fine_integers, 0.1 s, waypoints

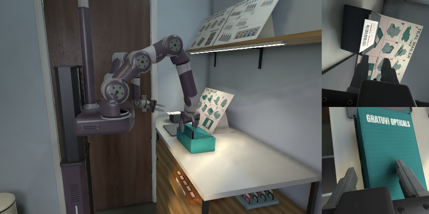R 462 -10 999, 15 53 -83, 98 3 20, 74. L 424 467 1007, 95 12 -28, 28 5 96, 26. Base. Camera 62 -1061 1363, 21 95 -22, 98 -22 0
46239,-980,99927,-18790,-20500,-7565,7364,42405,46683,100698,13343,15268,11284,2571,0,0,0

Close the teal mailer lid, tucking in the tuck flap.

45200,-1124,99356,-18785,-20343,-7193,8564,42444,46574,100745,13424,15230,11423,2571,11,-10,0
